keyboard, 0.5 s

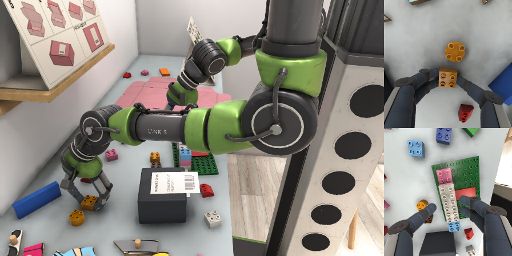R -14 438 741, 1 100 -1, 100 -1 2, 43, tips 0 -31 145, 12 30 147, -12 30 147. L -235 511 510, 0 100 0, -98 0 17, 27, tips 0 22 144, 12 -22 146, -12 -22 146. Base. Camera 1281, 2 50 86, 100 -3 0

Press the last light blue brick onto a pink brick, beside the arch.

R> a25 r2 w42 e36 L> x15 thumb 0 2 1 middle 0 -1 1
